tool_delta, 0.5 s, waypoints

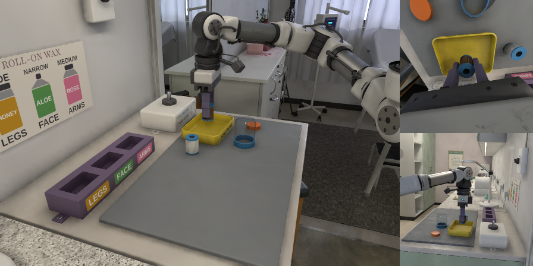R 21 306 780, 0 100 0, -27 0 -96, 32. Base. Camera 385, 0 43 90, 100 0 0

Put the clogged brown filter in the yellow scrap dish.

R500500541500500500468 B500500500
